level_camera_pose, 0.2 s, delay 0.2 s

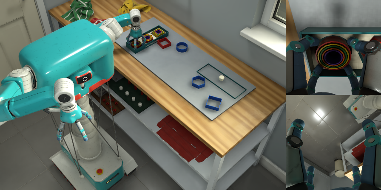R -285 1072 789, 0 100 0, 74 0 67, 126, tips 0 -73 123, 72 0 123, 0 72 123, -72 0 123. L -65 1417 1718, 0 100 0, 10 0 100, 72, tips 0 43 123, 43 0 123, 0 -42 123, -42 0 123. Base. Camera 1459, -1 75 67, 100 2 0
R429768447500600500574500567126t500500500i500500500m500500500r500500500 L484854680500600500510500600072t500500500i500500500m500500500r500500500 B500500500

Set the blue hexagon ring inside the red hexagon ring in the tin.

L488847676500600500511500599087t500507500i508500500m500492500r492500500
